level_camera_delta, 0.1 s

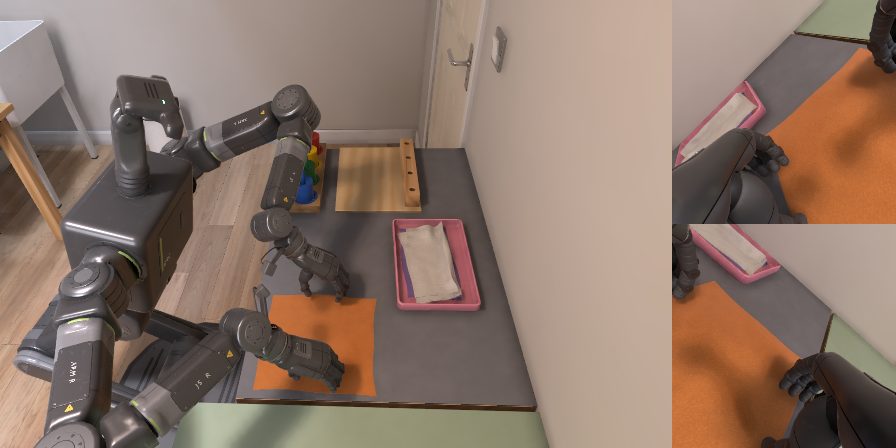R -77 864 508, 1 100 3, 100 -1 5, 55, tips 15 12 124, 21 82 125, 4 82 125, -13 82 122, -28 85 109. L -62 863 714, 1 100 0, -98 0 19, 56, tips 15 -11 124, 21 -82 126, 4 -82 125, -12 -83 122, -28 -85 109. Base. Camera 891, -2 67 74, 100 4 0

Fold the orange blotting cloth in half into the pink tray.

R502504499500500500501t500500500i500500500m500499500r500500500l500500500 L499504499500500500499t500500500i500500500m500501500r500500500l500500500 B500500500
